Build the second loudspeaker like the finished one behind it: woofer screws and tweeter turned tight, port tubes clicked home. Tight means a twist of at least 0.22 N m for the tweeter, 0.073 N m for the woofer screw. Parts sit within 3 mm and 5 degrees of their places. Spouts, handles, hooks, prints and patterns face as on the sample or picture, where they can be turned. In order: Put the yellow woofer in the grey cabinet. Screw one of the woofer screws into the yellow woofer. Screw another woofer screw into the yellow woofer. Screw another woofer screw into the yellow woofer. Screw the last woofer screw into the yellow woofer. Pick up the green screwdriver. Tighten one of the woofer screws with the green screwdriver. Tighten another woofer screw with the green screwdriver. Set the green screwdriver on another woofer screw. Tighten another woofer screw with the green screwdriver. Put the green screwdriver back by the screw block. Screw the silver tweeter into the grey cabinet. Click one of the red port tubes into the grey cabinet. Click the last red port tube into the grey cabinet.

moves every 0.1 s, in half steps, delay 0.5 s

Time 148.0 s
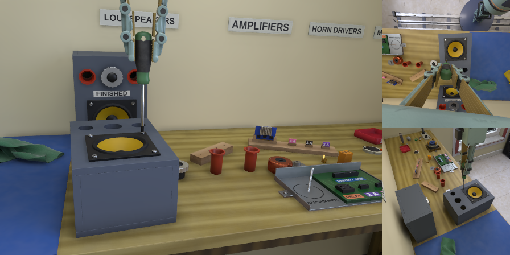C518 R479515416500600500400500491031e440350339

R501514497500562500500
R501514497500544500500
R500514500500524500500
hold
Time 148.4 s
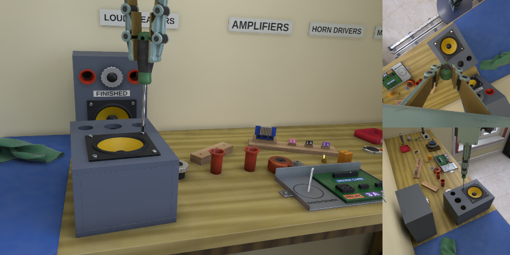C518 R480515416500600500411500545031e441350339

R500514500
hold
R499510498502504499508
R500500500
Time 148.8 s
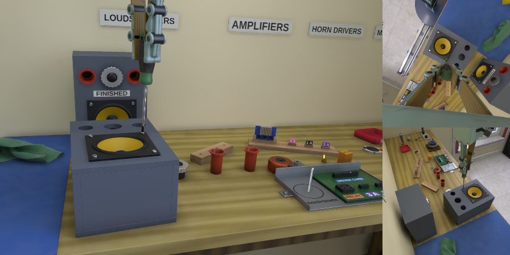C518 R480515416500600500437500578031e441350339

R500488500500502500500
R503474501501498502500
R502458499501490502500
R499450498500478500500
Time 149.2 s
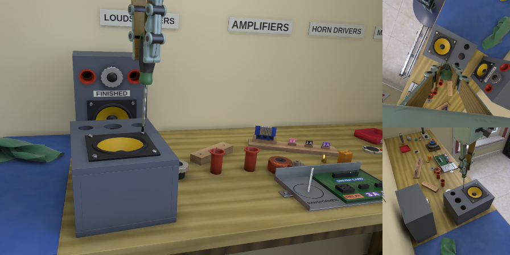C518 R480515416500600500440500580031e441350339

R505456507499468498500
R514464521498460501500
R529480539498452501500
R543496561500440500500
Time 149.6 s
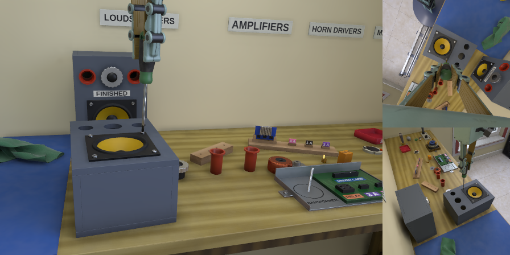C518 R480513416500600500439500579031e440349337

R555508578502430499500
R563516588502426499500
R567522593502424499500
R569524597504424499500
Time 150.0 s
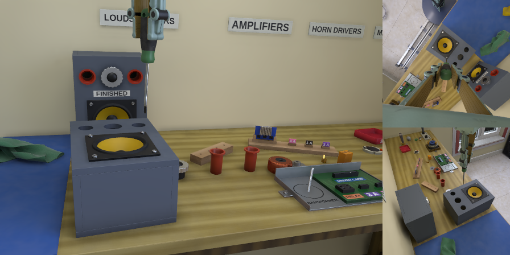C518 R481503417500600500423500564031e438347333

R569528598505424496500
R571530598507424495500
R572532600508424497500
R572534600506424498500
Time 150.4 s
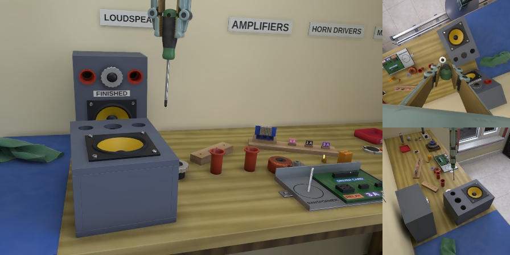C518 R492504432499600498402499520031e447355346

R571536598506424498500
R569536598505424496500
R565538598504424494500
R554542598502424489500
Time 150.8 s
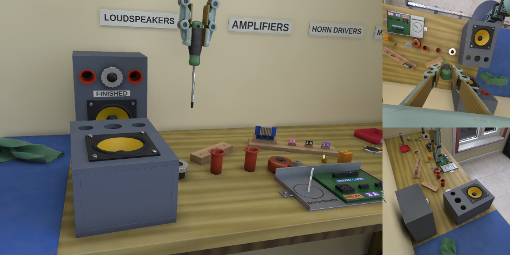C518 R507509453499600498407498464031e458369364

R544548593503424484500
R537548585503424480500
R529552568505428479500
R519556548508436480500
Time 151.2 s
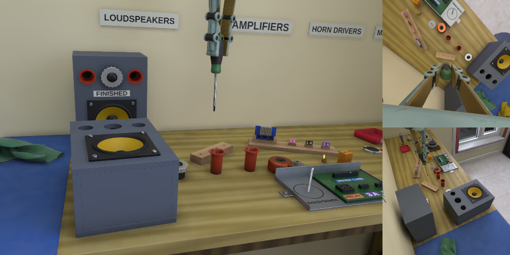C518 R522516473498600498441497419031e469389380

R507558525508444480500
R494564502508452482500
R485564486508460482500
R482556479509468484500
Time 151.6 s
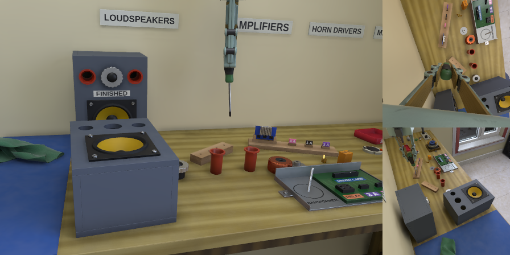C518 R532526493507600498494498400031e473408395

R482542479509476488500
R489530487504488494500
R494520494498496501500
R490516495495500504500
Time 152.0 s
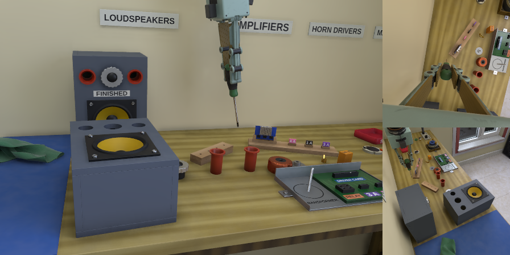C518 R534539499518598506536499407031e470409397

R481514490496500506500
R471514483495500510500
R462524477491500516500
R456534473488500521500
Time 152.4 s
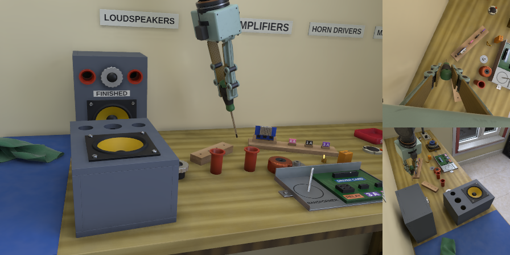C518 R532549495526595517552501415031e467402394

R456544471485500524500
R456552471483500525500
R456560473485500524500
R459566474491500516500
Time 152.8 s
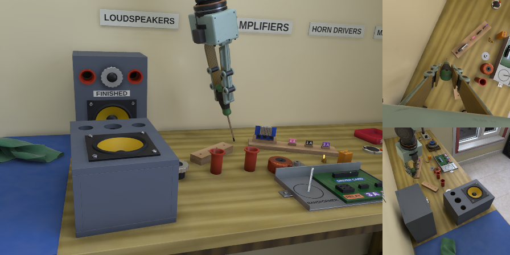C518 R528552493523596514552500415032e466403394

R467566480495500510500
R472568482
R480566486
R487554492
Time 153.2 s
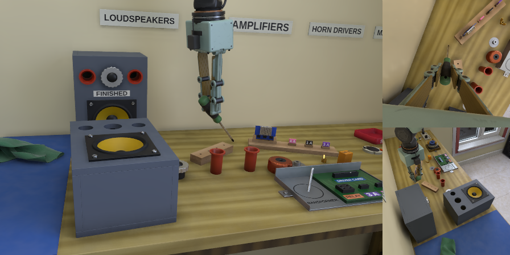C518 R519560488508600505552500415032e469408397

R492542496
R495534498
R497522499
R497512499
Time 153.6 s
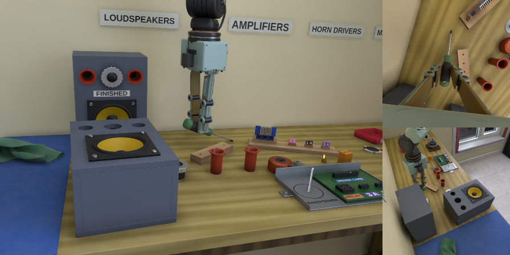C518 R511574483501600500553500415032e470415401

hold
hold
R500502500498500501516
hold
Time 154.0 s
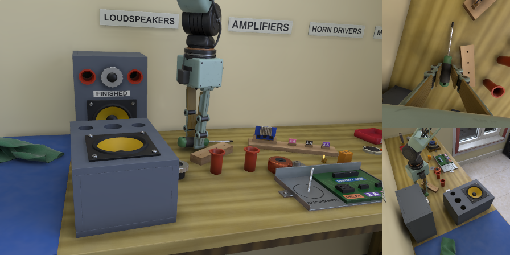C518 R509584482500600500552500415031e471420403

hold
hold
R500498500
R500490500
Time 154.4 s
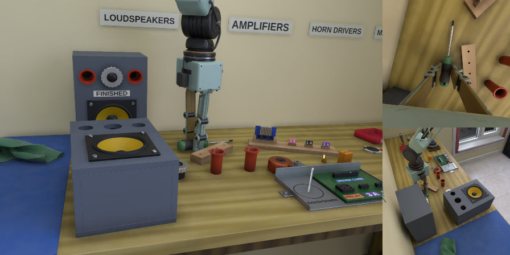C518 R509586482500600500552500415031e471420404

R500480500
R500470500
R500466500
R500456500500498500500
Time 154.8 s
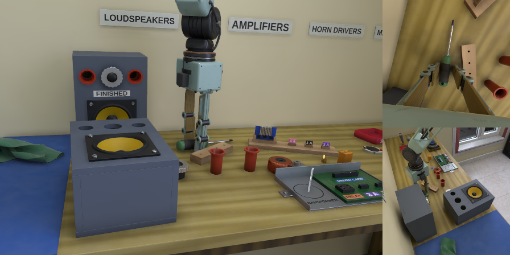C518 R509586482500600500552500415048e471421404

R500448500500496500500
R499442492500494500500
R497440480500494500521
R487444447498492501500
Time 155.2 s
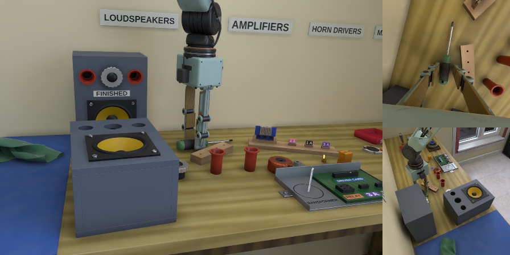C518 R509582482500600500552500415047e470419403

R478456414499488503500
R474470390499486503500
R474478380498488501500
R471488379496488501500
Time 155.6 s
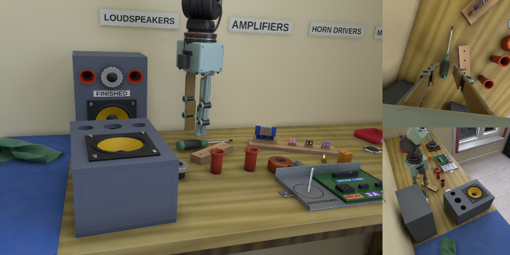C518 R509572481500600500555500416048e469411399

R473494382496488501500
R477502400494490502500
R480510420494492502500
R488524449494492502500
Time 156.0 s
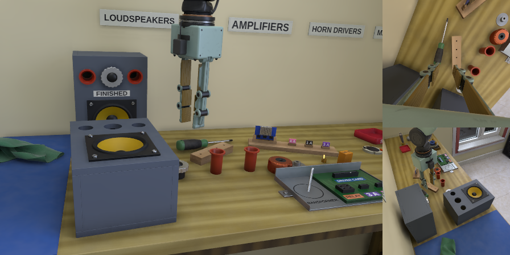C518 R505562465500600502561501421048e466396388

R496536476494494502500
R498538494
R500532500
R500516500
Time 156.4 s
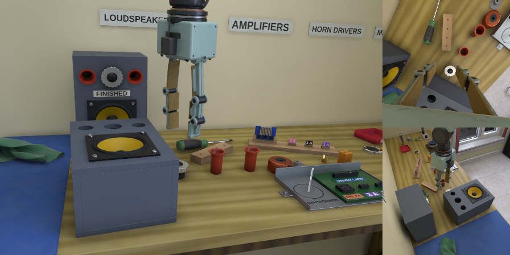C518 R499560441501600503568501426068e464382376

hold
hold
hold
hold
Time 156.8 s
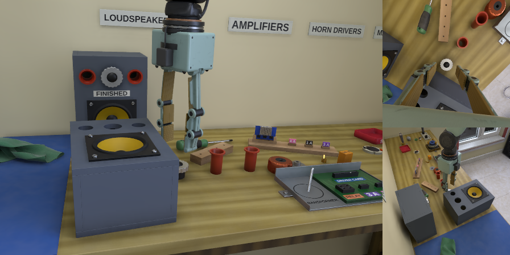C518 R498567434500600500571500429069e466384377

hold
hold
hold
R500508500
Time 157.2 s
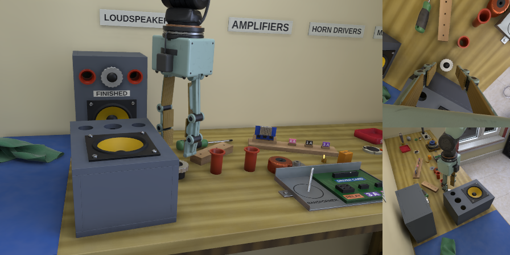C518 R498569434500600500571500429069e466385378

R500518500
R502530499
R502536499
R502536499
R500530500
R499522498
R498518501
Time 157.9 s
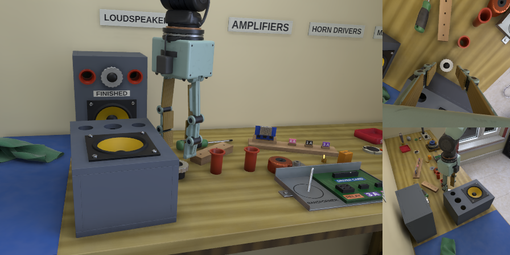C518 R498570434500600500571500429069e467386379

R500510500
hold
hold
R500500500502498499483
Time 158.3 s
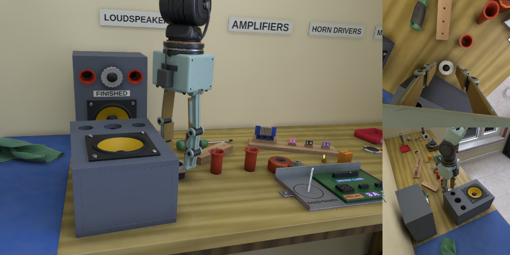C518 R498578434500600500571500429068e469391383

hold
R500500500500500500500
hold
hold
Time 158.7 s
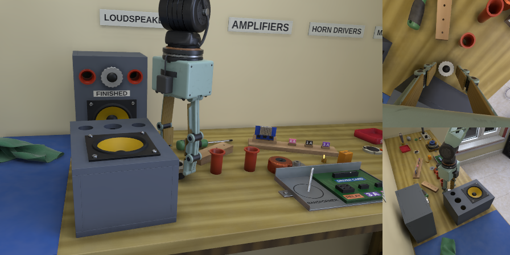C518 R498580434500600500571500429068e470393384

hold
hold
hold
R500488500
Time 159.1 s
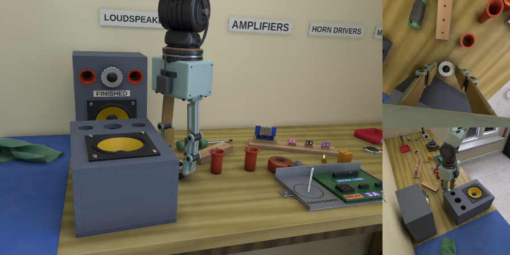C518 R498580434500600500571500430057e470393384

R500474500
R500448500500496500500
R500426500500494500500
R497400499500492500500
R495388498498490501500
R480388497498488501500
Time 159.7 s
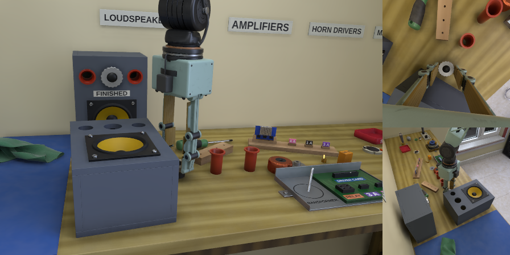C518 R498579434500600500571500430053e470392383

R460398495498488501500
R428422490498488501500
R405450483498488501500
R391478480498488501500
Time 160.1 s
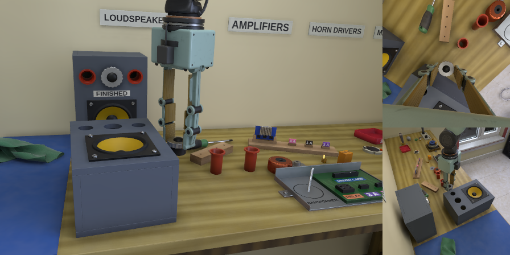C518 R498561434500600501574500433053e465382375

R391492481499488503500
R405502485497492503500
R425506486497494503500
R452512492499494504500
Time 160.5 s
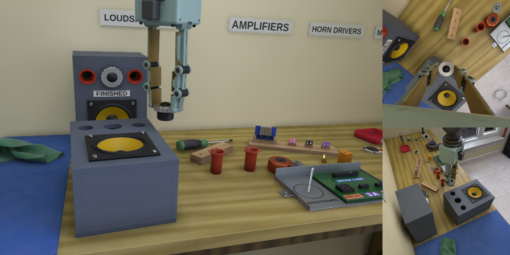C518 R487542432501600501580500440053e454368364

R473518495499496504500
R489522498
R496522499
hold
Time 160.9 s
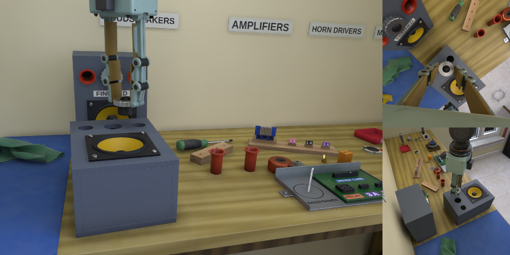C518 R466540428502600500584499446053e441362361

R500504500
hold
hold
hold
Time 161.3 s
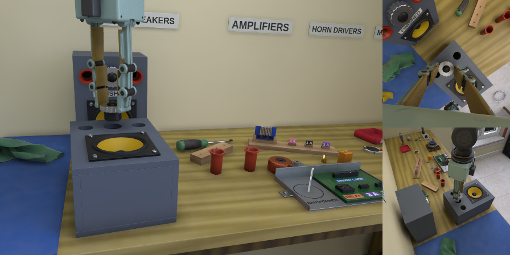C518 R461544427501600500585500448053e438363362

hold
hold
R500510500
R499520498
R500528500
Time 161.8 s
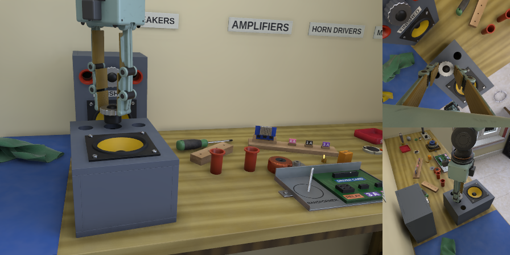C518 R461545427500600500585500448053e439363364

R499526498
R500524500
R500520500
R500510500
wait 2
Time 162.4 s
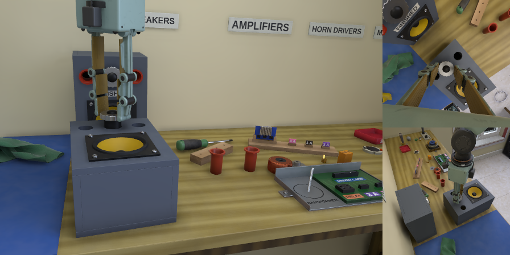C518 R461549427500600500585500448053e440365366

R500502500500518500500
R500502500500540500500
R500502500500562500500
R500502500500576500500
